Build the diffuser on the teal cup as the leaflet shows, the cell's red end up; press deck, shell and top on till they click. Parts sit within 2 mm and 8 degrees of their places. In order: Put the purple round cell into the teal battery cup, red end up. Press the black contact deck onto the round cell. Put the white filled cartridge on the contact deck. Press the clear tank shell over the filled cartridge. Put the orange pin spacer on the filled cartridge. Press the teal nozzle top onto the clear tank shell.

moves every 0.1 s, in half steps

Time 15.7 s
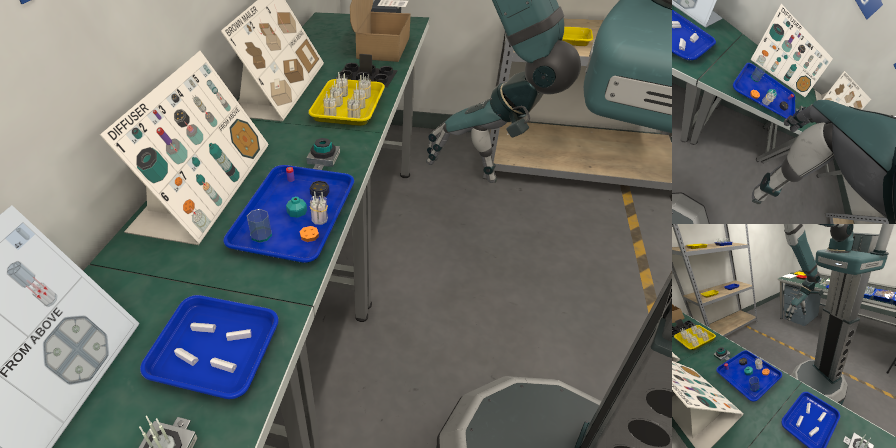C541 R550635442500600500419500559096t515488623i521606624m504606625e541504453

hold
B500500502
B501500507
B502500515
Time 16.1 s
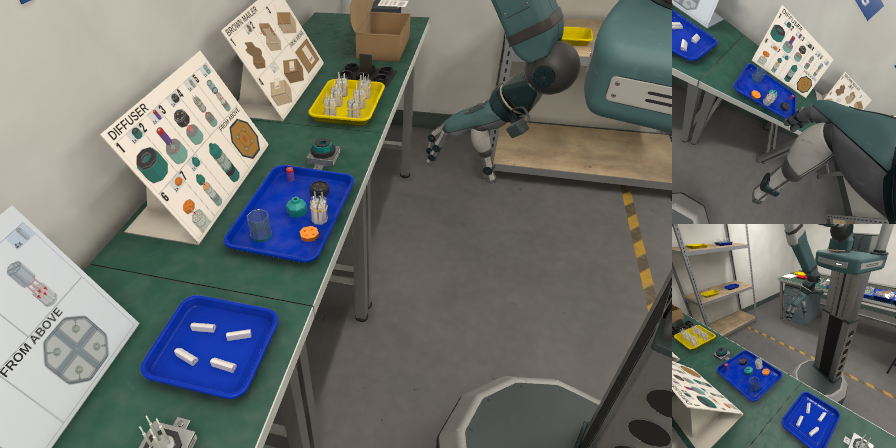C541 R550635441500600500419500558096t515488623i521606624m504606625e541504453

B504500524
B505500531
B506500538
B507500545
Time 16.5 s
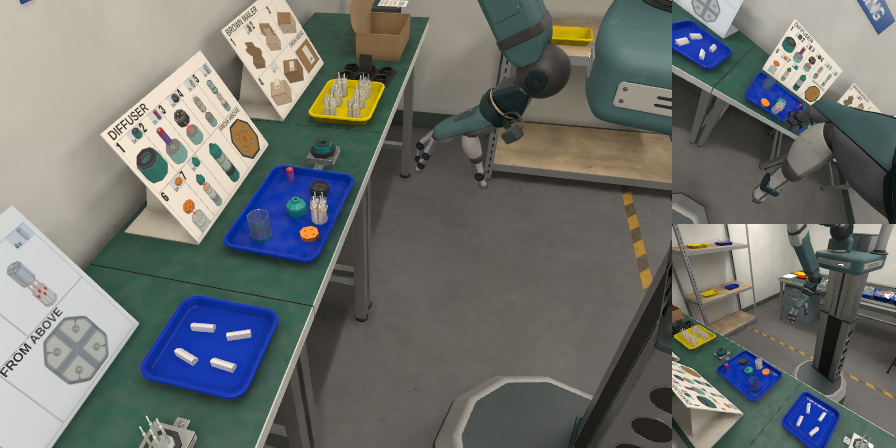C541 R544635436500600500413500550096t515488623i521606624m504606625e535504447

B508500552
R499500497 B509500558
B510501563
B511501568
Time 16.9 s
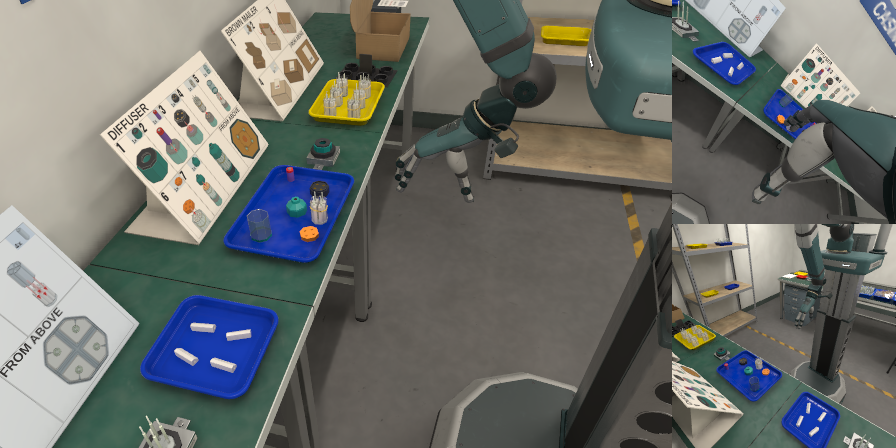C541 R535635424500600499406500534096t515488623i521606624m504606625e524504434

B511501573
B512501577
B513501581
B513501583
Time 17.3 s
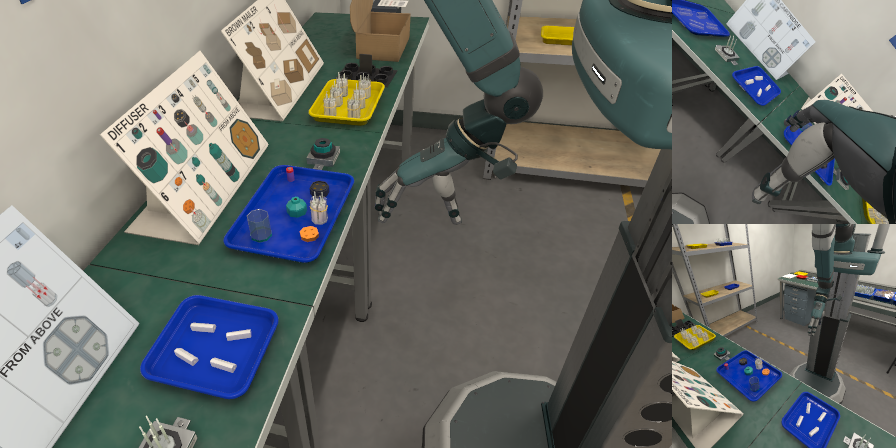C541 R526635406500600499401500512096t515488623i521606624m504606625e514504414

B513501584
B513501585
B514501587
B514501587
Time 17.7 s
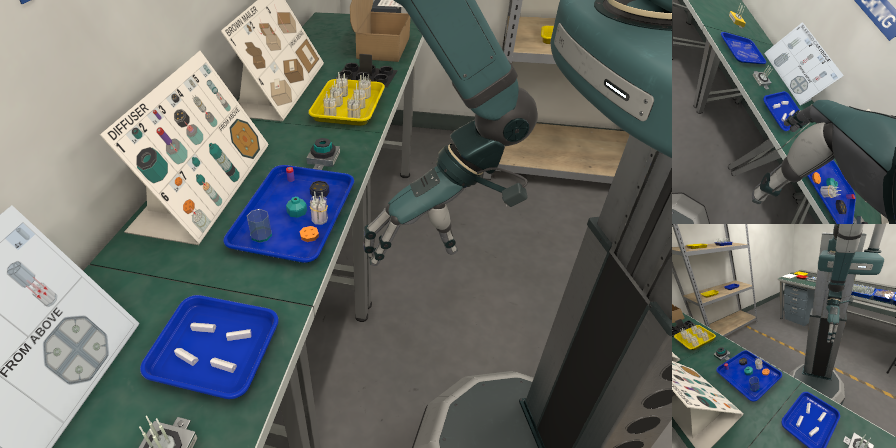C541 R522635385500600499401500487096t515488623i521606624m504606625e508504390

B513501585
B513501584
B513501582
B512501579
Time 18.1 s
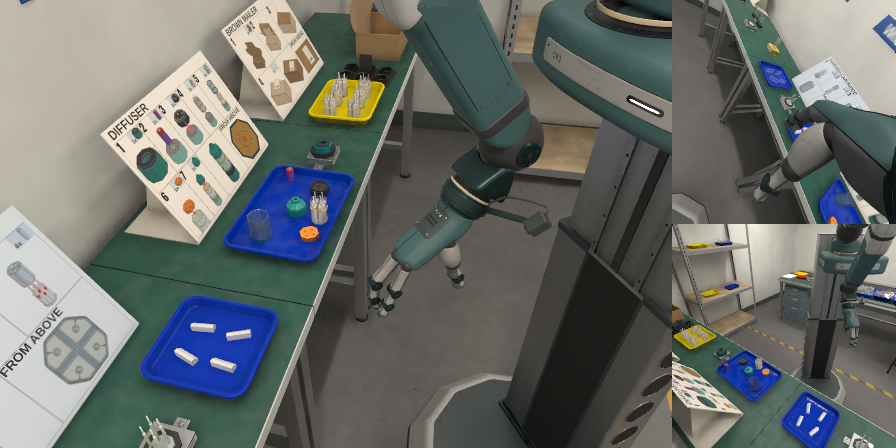C541 R523635364500600500407500463096t515488623i521606624m504606625e508504365

B511501575
B511501571
B511501566
B510501561
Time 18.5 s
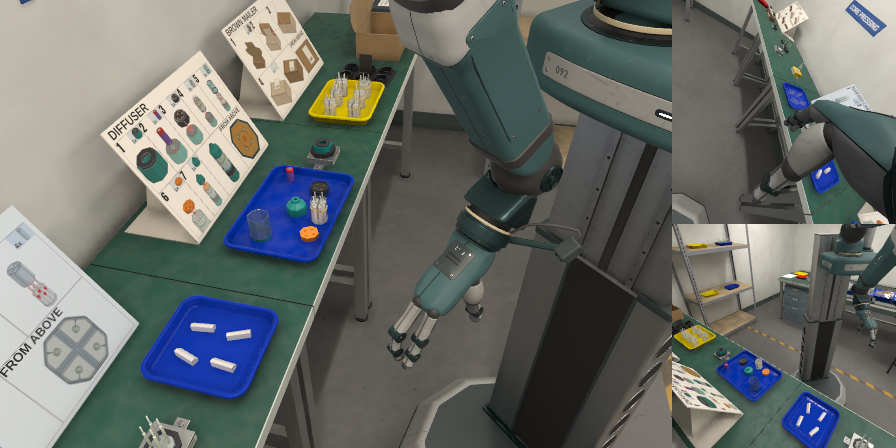C541 R527635347500600500417500445096t515488623i521606624m504606625e513504345

B508501554
B507501548
B507501542
B506501535
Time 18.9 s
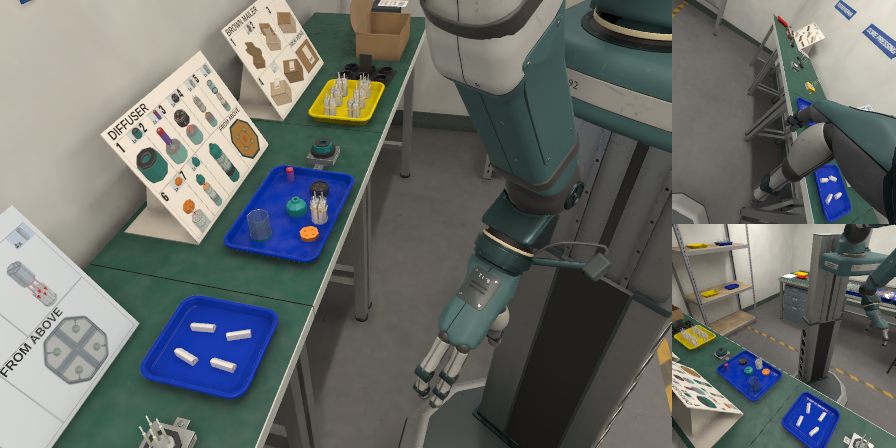C541 R532635337500600500425500434096t515488623i521606624m504606625e519504331

R498500499 B504501527
B503501519
B502500512
R499500502
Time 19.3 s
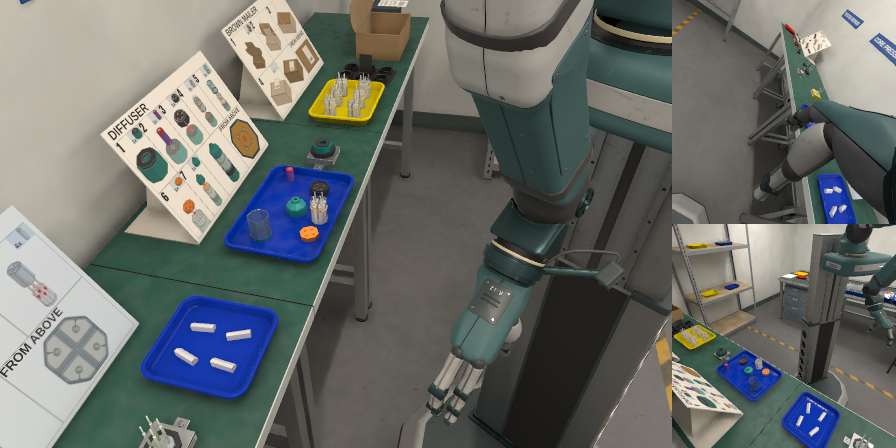C541 R534635333500600500428500430096t515488623i521606624m504606625e522504326

hold
hold
hold
hold
Ri499500500m500492500
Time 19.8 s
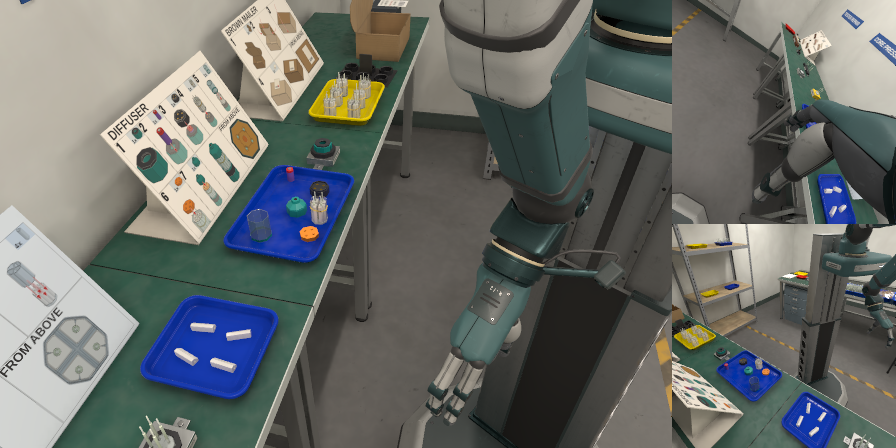C541 R534635333500600500428500430096t515488623i521606624m504606625e522504326

Ri497500500m500470494
Ri495500500m501447474
Ri495500500m502448453
Rm502469456
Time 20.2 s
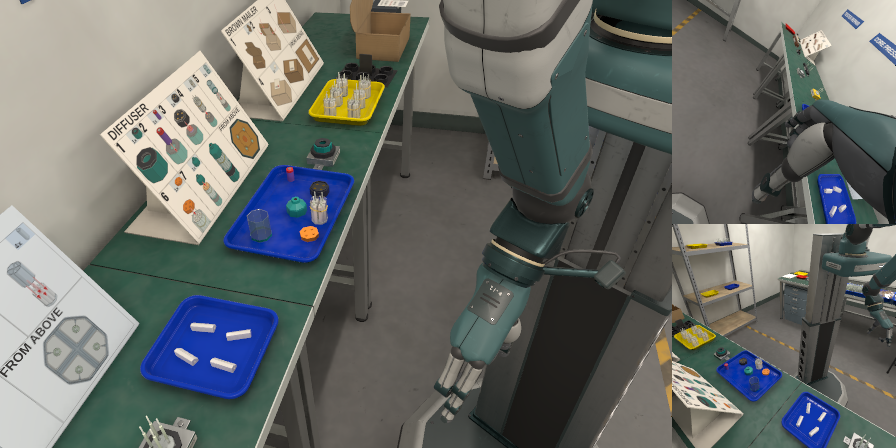C541 R534635333500600500428500430076t515488623i517605624m505554601e522504326

Rm501490474
Rm501498491
Rm500499498
hold
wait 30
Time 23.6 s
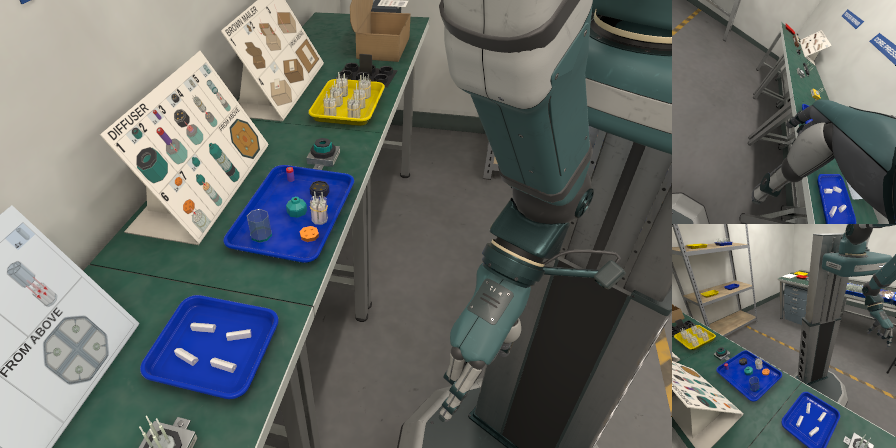C541 R534635333500600500428500430072t515488623i515605624m506543575e522504326

R475500509496514498500t500510502i500484502
R451500519493528497500t500512502i500483502
R438500528490536498500t500512501i500485501
R436502534490536498500t500510500i500490500
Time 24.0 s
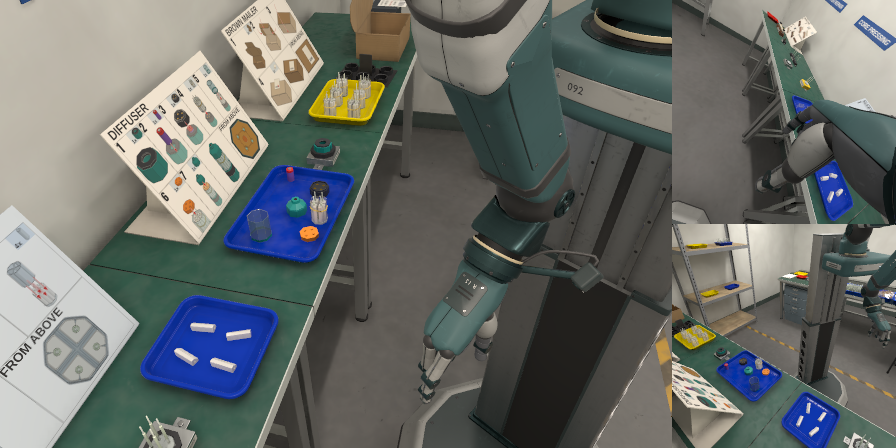C541 R526635336501600495418498443052t515499625i515589626m506543575e516504333

R437502537492536499500t500509500i500490500
R438500539492536499500t500510500i500489500
R438500544489538500500t500510500i500489500
R439500548489538500500t500509500i500489500
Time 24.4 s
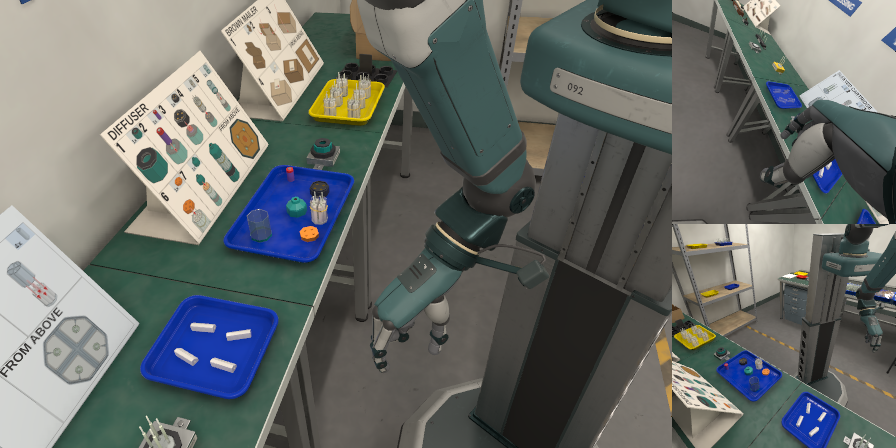C541 R513635343500599488406496467035t515510625i515577626m506543574e507503346

R441502553491536501500t500508500i500494500
R444502557490536502500t500509500i500495500
R449502561490536502500t500510500
R447500565490538502500t500502499i500494499m500500499
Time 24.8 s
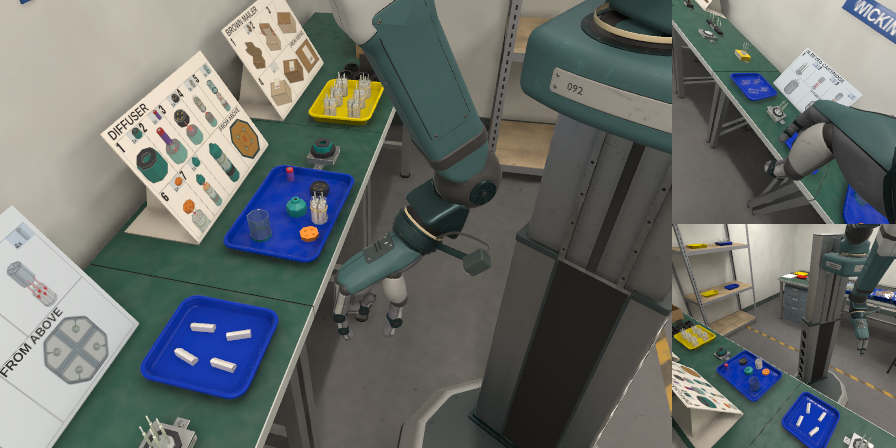C541 R502635354495598481400494494021t515521625i515569626m506543574e502504361

R450500568490538502500t500504499i500499499m500501500
R453500571490536504500
R458502576491536505500t500503500m500500501
R461502579491536505500
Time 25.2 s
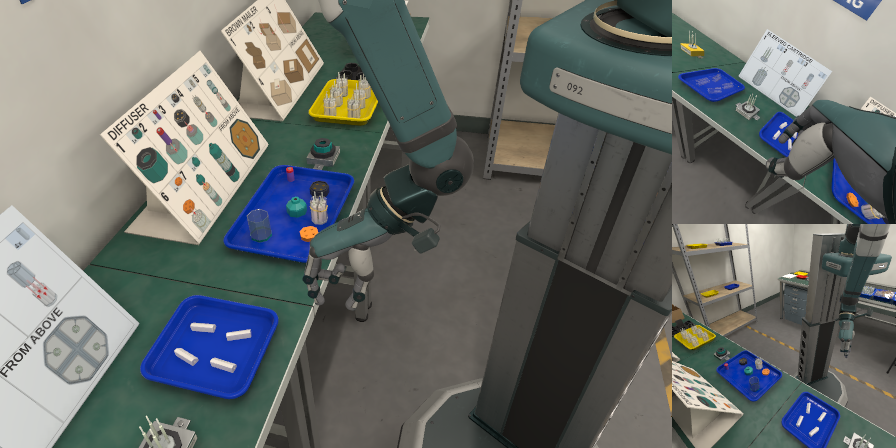C541 R492635368487596476403492521017t515524624i516568625m506544574e498504376

R464502580489536506500
R467502584491536507500
R472502588491536507500
R476502590491536507500
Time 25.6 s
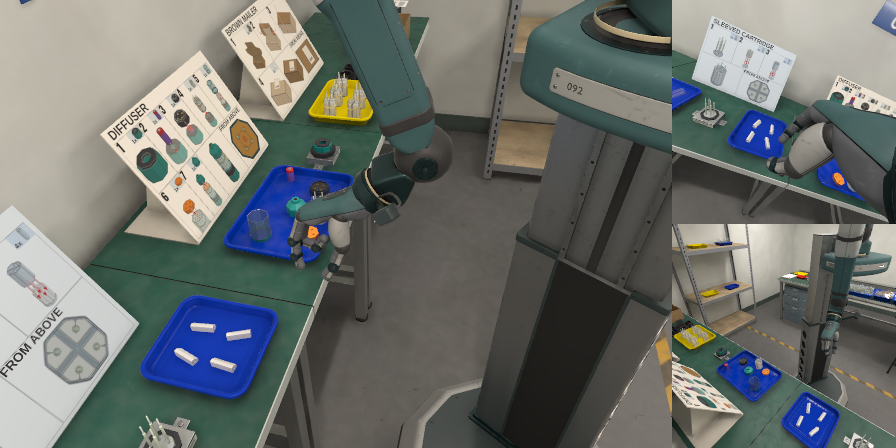C541 R484636385476593473412491546016t515525624i516568625m506544575e498506391

R481502592490536509500
R484502595490536509500
R488502597492536510500
R491500600492536510500
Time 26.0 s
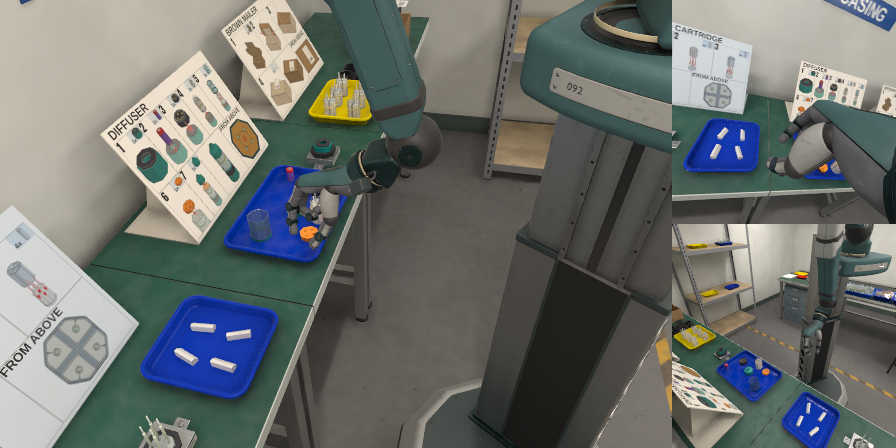C541 R480636404463589474428490569016t515525624i516568625m506544575e500508407

R494502602492536510500
R495502604492536510500
R494502608493536512500
R492502612493534512500
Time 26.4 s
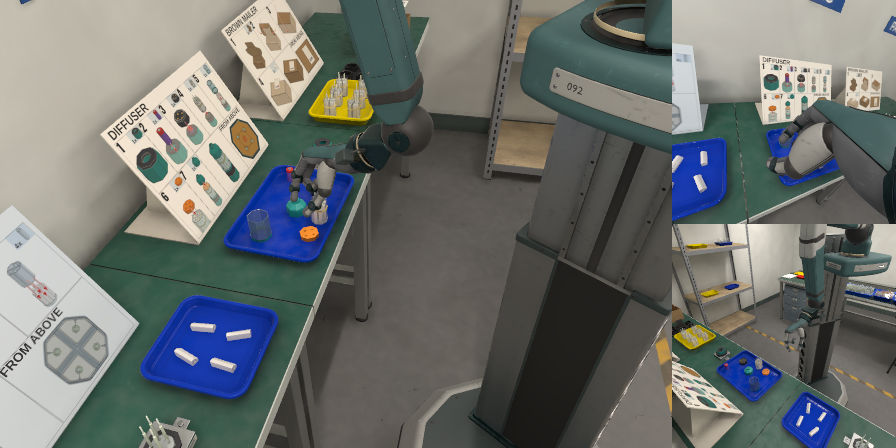C541 R478636426451585480449491585016t515525624i516568625m506544575e506509421

R493502614493534512500
R493502614492534514500
R493502614494532515500
R493504614495530513500
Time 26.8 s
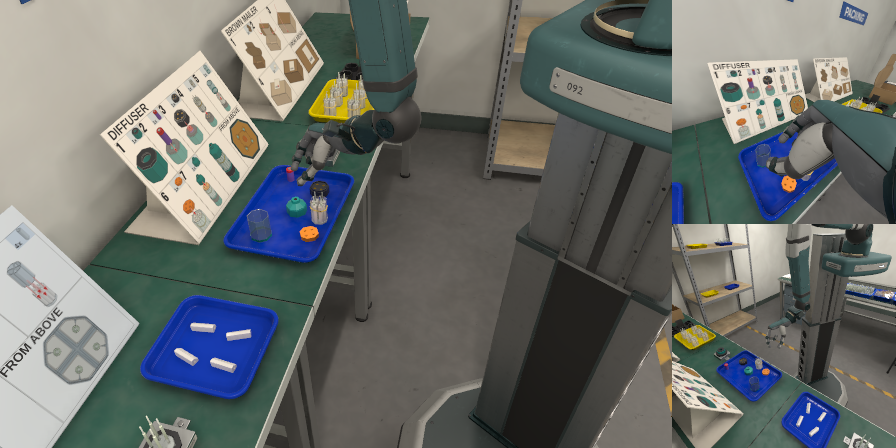C541 R476637449439578488472492596016t515525624i516568625m506544575e513512433

R493502616495528513500
R493502614496528516500
R493502614496526516500
R493502614496524514500
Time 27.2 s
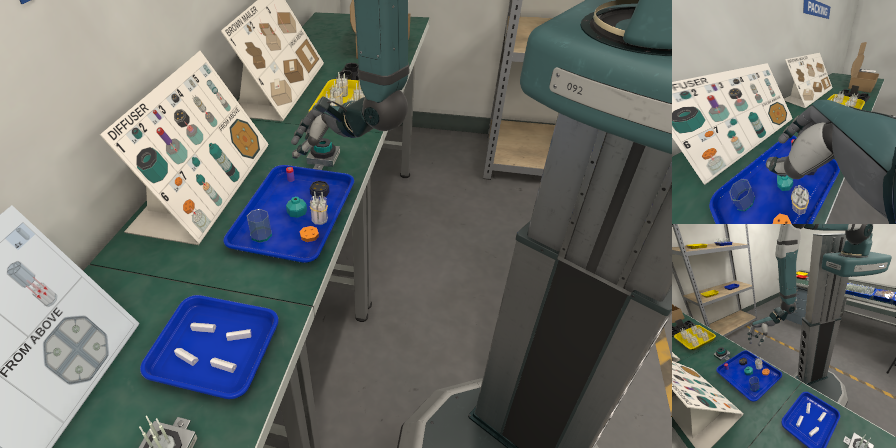C541 R473637473429571498492494600016t515525624i516568625m506544575e519516442

R493502614496522514500
R494504612496522514500
R494502612496522516500
R494502608496520514500
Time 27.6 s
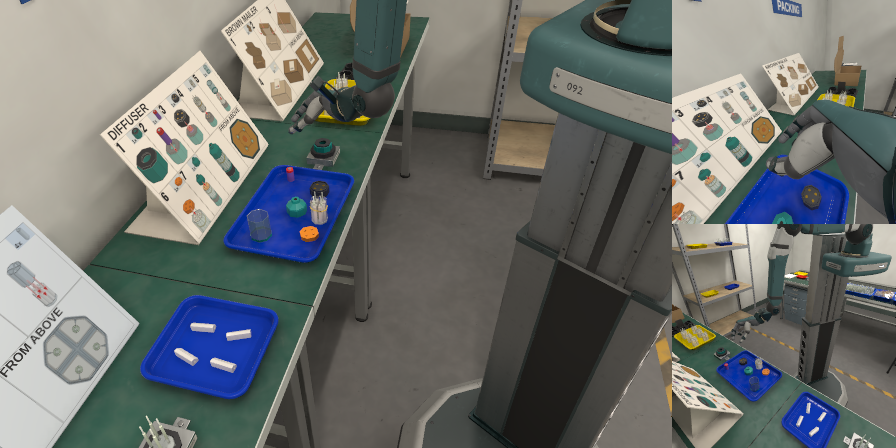C541 R471637497423563508508498600016t515525624i516568625m506544575e525522448

R496502594497516512500
R497500575498512510500
R501500544500508506500
hold
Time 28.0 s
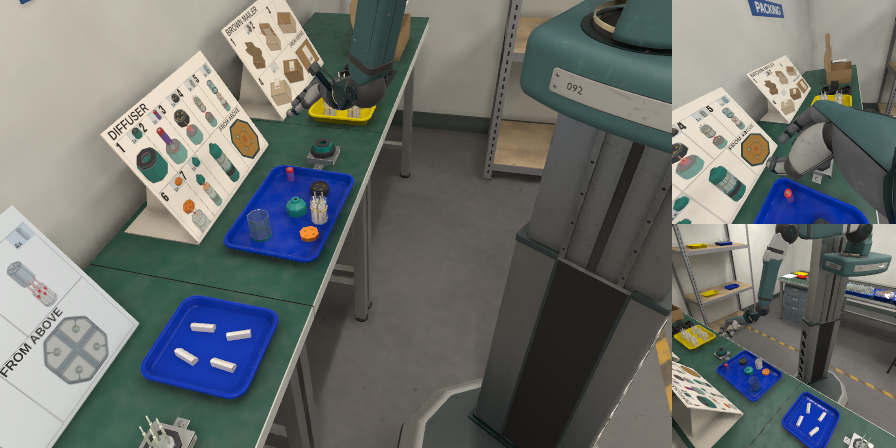C541 R470637512419557514517500599016t515525624i516568625m506544575e528527451

hold
hold
hold
hold
R500500500
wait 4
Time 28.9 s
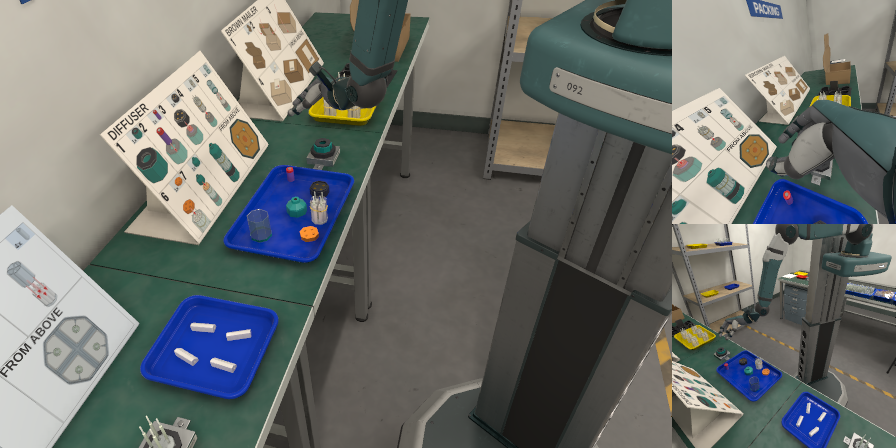C541 R470637513419557514518500598016t515525624i516568625m506544575e529528452

R500506500e500506500
R500518500e500518500
R500534500e500532500
R500544500e500544500
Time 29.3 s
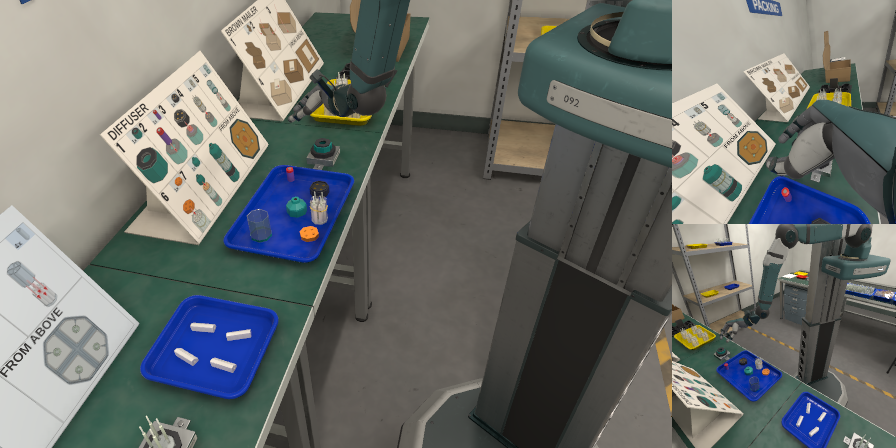C541 R470643513419557514518500598016t515525624i516568625m506544575e529532452

R500554500e500554500
R500556500e500556500
R500550500e500550500
R500546500e500546500
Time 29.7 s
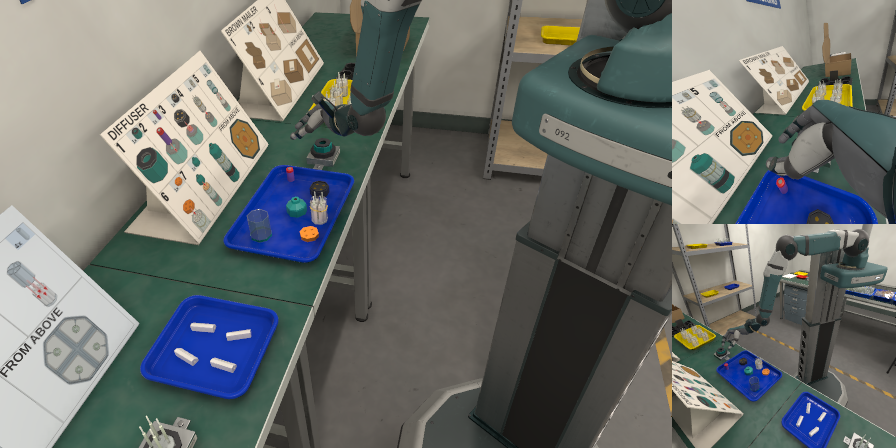C541 R470654513419557514518500598016t515525624i516568625m506544575e529543452

R500544500e500542500
R501546498e500544500
R501544498e500544500
R500542500e500540500
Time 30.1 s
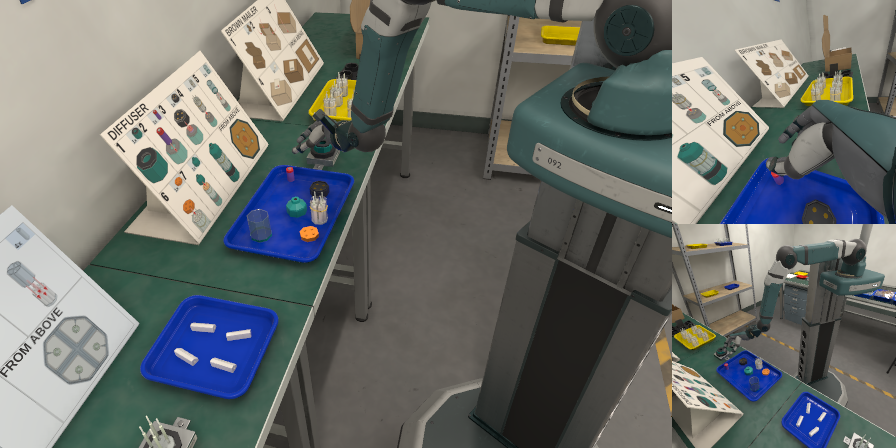C541 R470663513419557514518500598016t515525624i516568625m506544575e529552452

R500542500e500542500
R500542500e500542500
R500538500e500536500
R500526500e499526502
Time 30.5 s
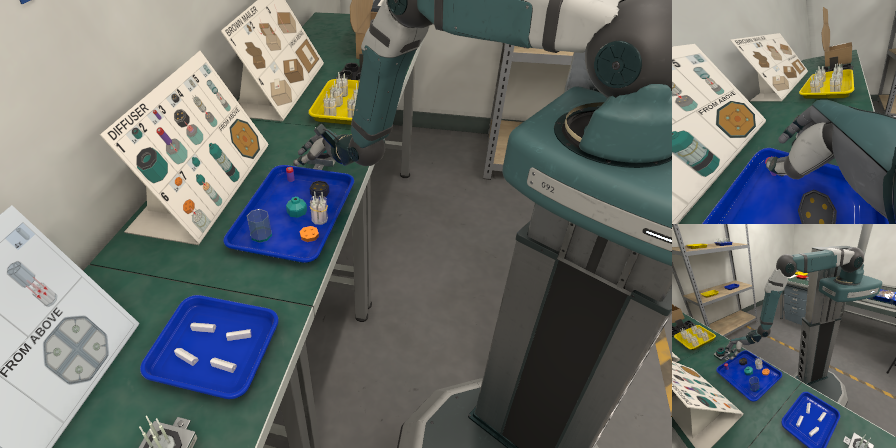C541 R470672513419557514518500598016t515525624i516568625m506544575e529561452

R500514500e500512500
hold
R500500500
hold
hold
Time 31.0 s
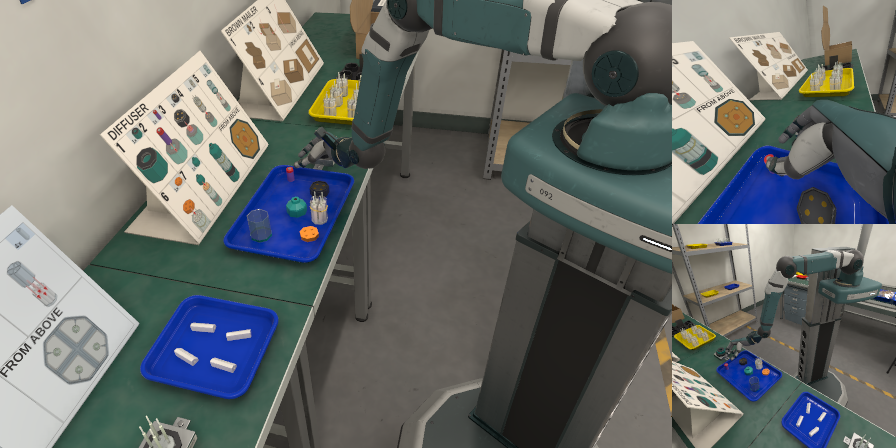C541 R470673513419557514518500598016t515525624i516568625m506544575e529563452

R488516504500498500500
R475532507
R469540507501496498500
R472532506501496498500t500504500i500497500
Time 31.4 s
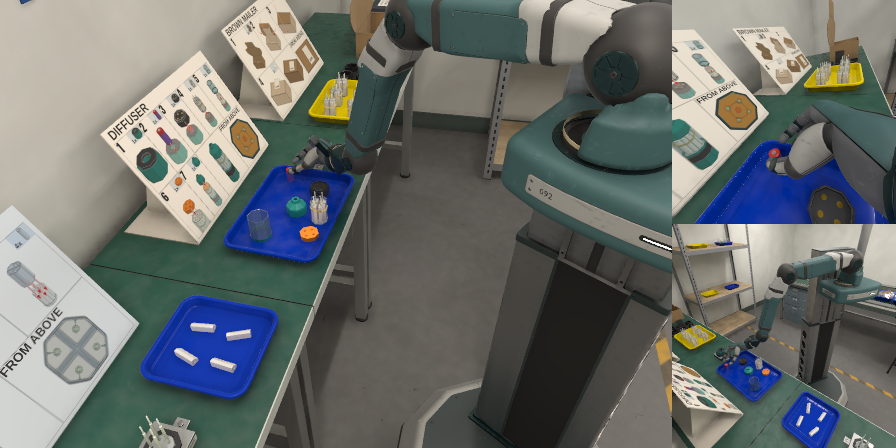C541 R465679514419558513515500599016t515525624i516568625m506544575e528570450

R483518504
R493506501t500504500
Rt500504500i500497500
R500502500t500504500
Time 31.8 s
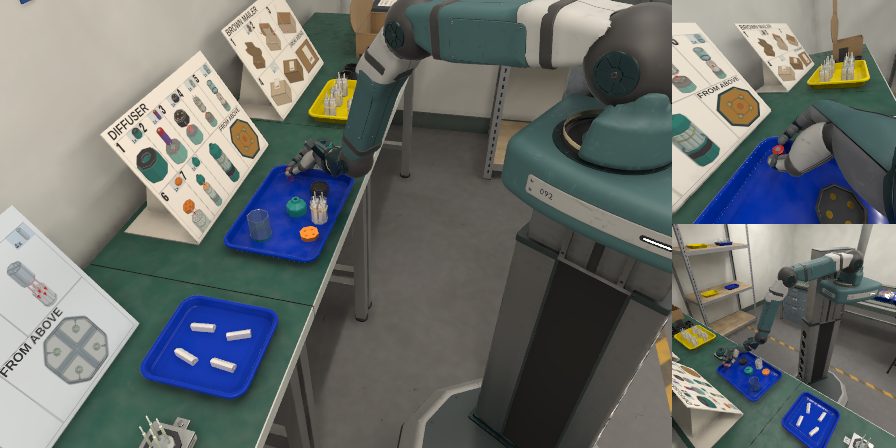C541 R463680514419558512515500599009t516530624i516565625m506543575e527573450

Ri500497500
Rt500504500i500497500
Rt500504500i500497500
Rt499500500i499500500
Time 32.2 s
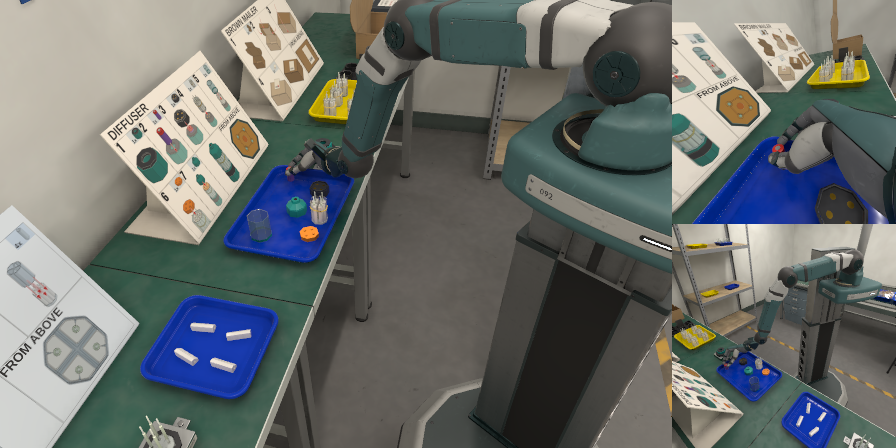C541 R463680514419558512515500599005t516533625i516563625m506543575e527573450

Rt500504499i500497499m500500498
Rt500508497i501493497m500500497
Rt501510496i502491497m500500497
Ri501492498m500500497
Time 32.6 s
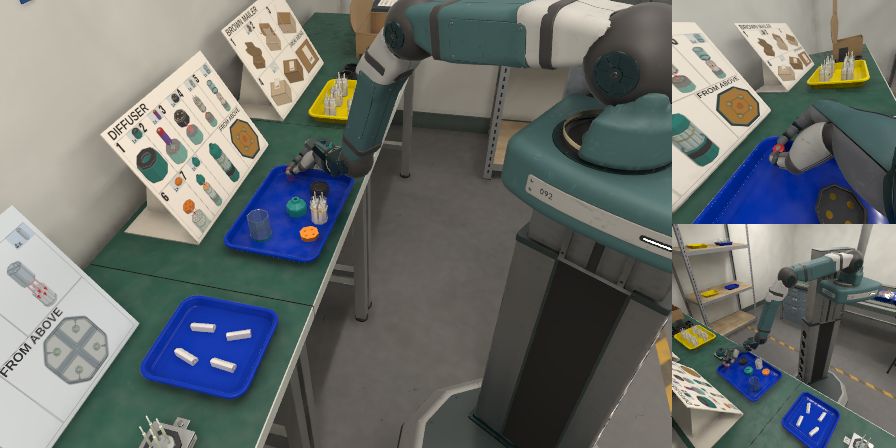C541 R463681514419558512515500599004t516534624i516562624m506544572e527573450

Rt501509497i501491498m500500497
Rm500500497
Rm500500497
R500496500
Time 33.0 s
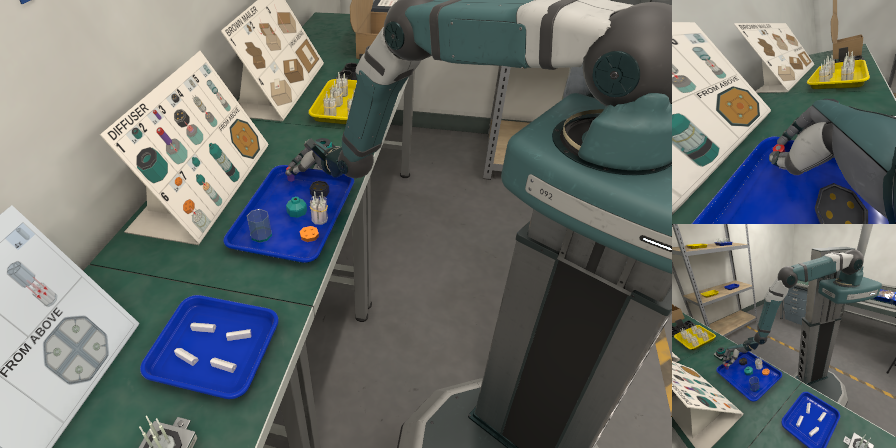C541 R463680514419558512515500599004t516534623i516562625m506544568e527573450

R502484501t500509498m500500497
R505470504
R510454513500502500500m500500497
R519444523500504500500
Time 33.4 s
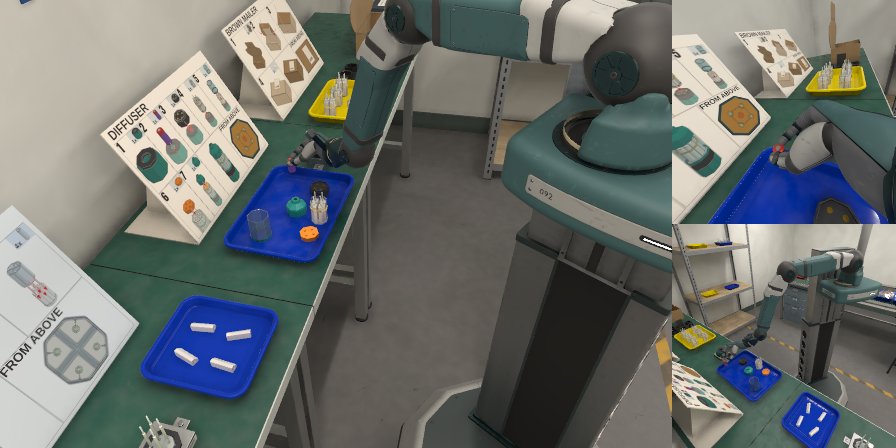C541 R465673516419558513516500599004t515534624i516562625m507544565e528567451

R534444538500508500500m500501497
R545450553501510498500
R552464563501512498500
R557476567500514500500
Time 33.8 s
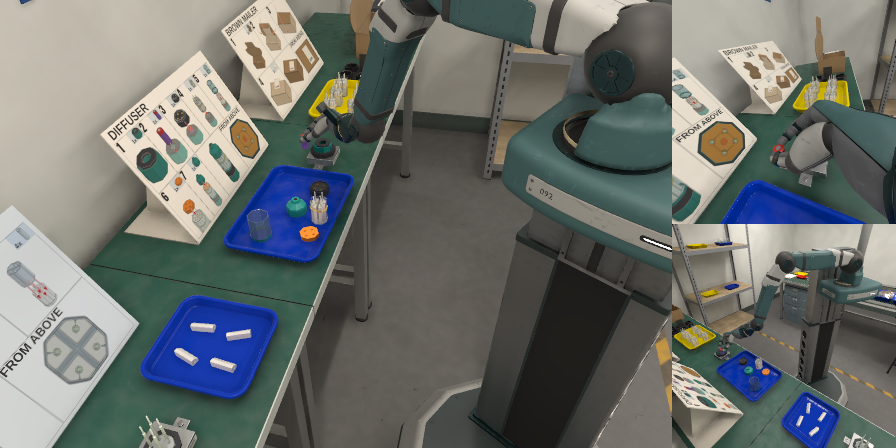C541 R475664528421558520524499597004t515534624i516562625m507545563e533558454

R553494561500512500500
R545506553501510498500
R532518537501508498500
R520520524
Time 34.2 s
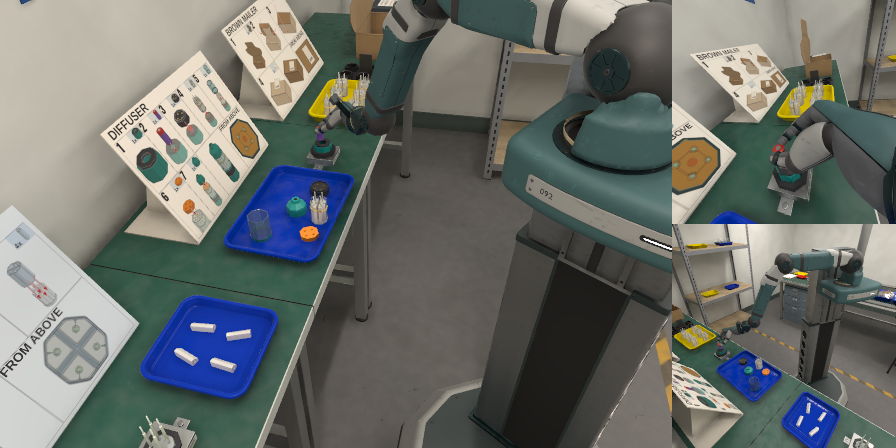C541 R483666537423559525530499595004t515534624i515562625m507545563e538561458

R511514511
hold
hold
R502500501
hold
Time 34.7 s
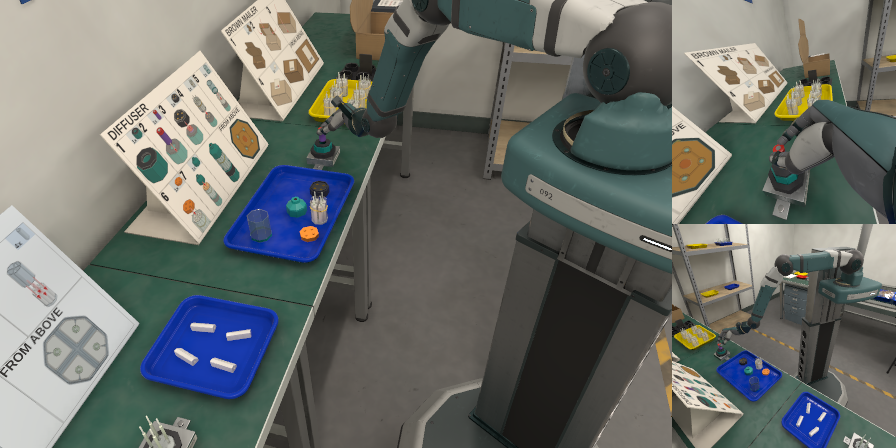C541 R484667538423559525530499595004t515534624i515562625m507545563e539563458

hold
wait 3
R500504500
R500508500501500503500
R500512500
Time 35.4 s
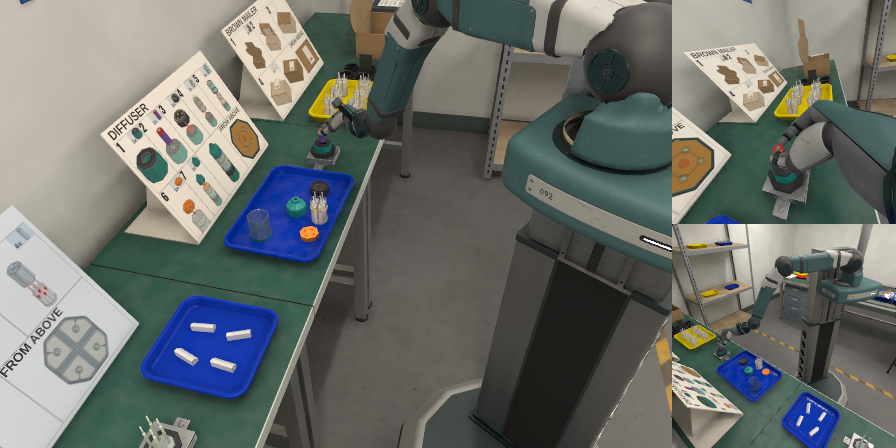C541 R484668538423558526531498595004t515534624i515562625m507545563e539564458

R500514500
R500516500
R501518498
R501518498500500500500
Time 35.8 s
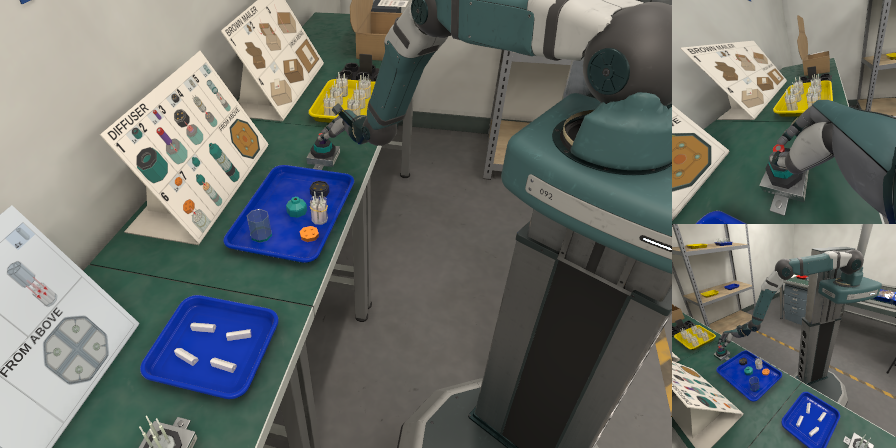C541 R484672538423558526531498595004t515534624i515562625m507545563e539568458

R500514500
R502512501
R502510501
R500506500
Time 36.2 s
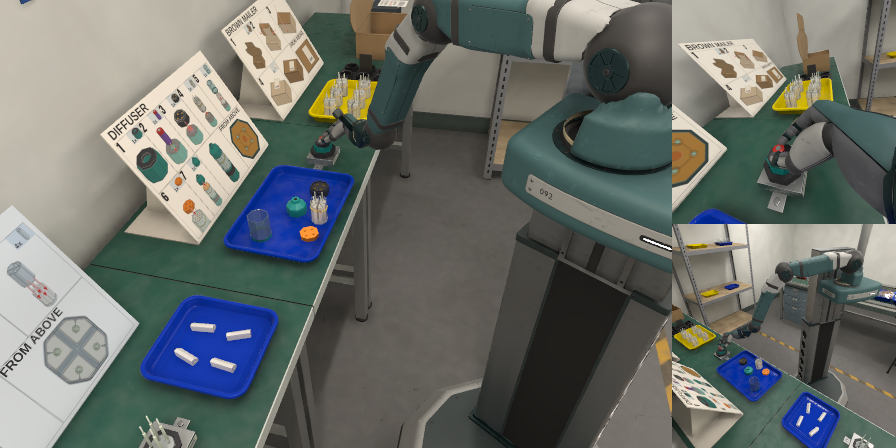C541 R484674538423558526531498595004t515534624i515562625m507545563e539571458

R500502500
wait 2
Rt501505499i501496499
Rt500501500i500499500
Rt500498500i500502500
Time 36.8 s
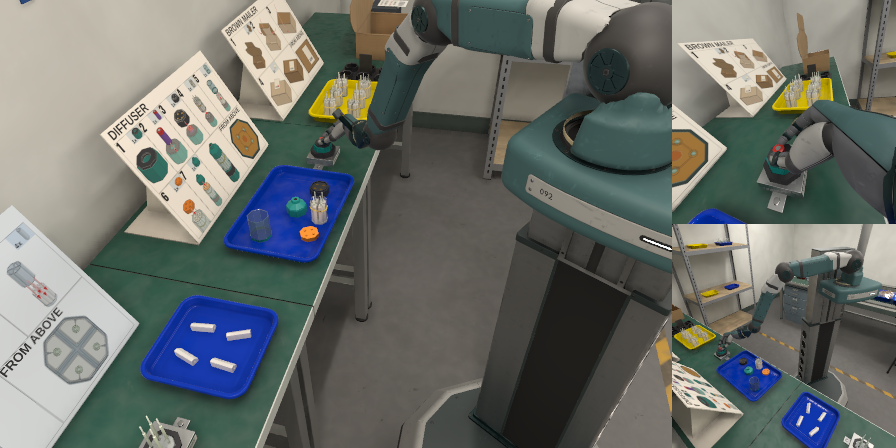C541 R484674538423558526531498595005t515533624i516562625m507545563e539571458

R500498500t500497500i500503500
Ri500503500
Rt500498500i500502500
Rt500497500i499500500m500499505
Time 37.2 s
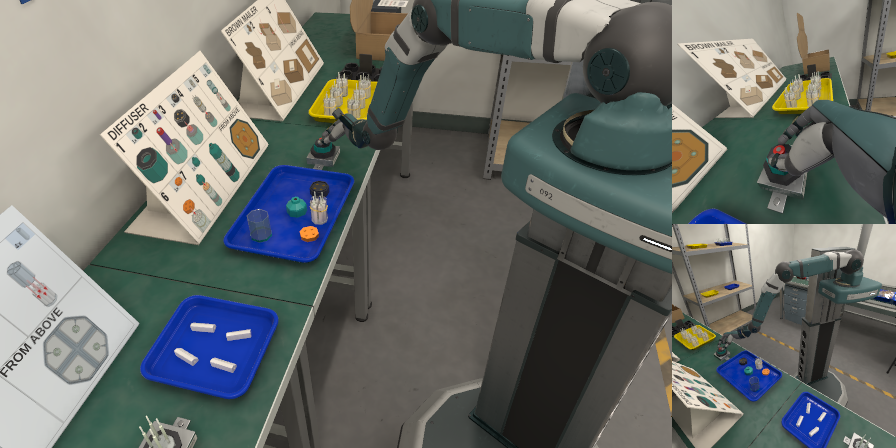C541 R484674538423558526531498595010t515530624i515566625m507545563e539571458

Rt500497500m500498507
Ri499500500m500499508
Ri500501500
Rm500501504
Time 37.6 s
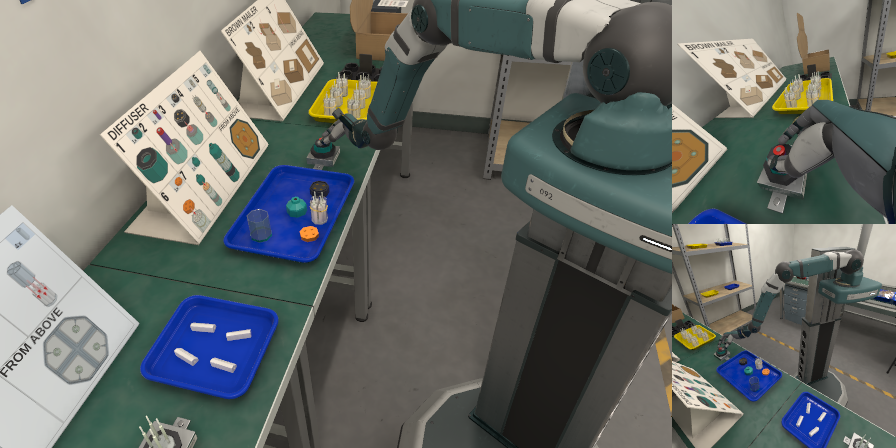C541 R484674538423558526531498595012t515528624i515567625m507543571e539571458

Rm500500502
Rm500500502
R506490496t500487500i500511500m500500502
R515474491500502500500t500484500i500515500
R520468474501502503500
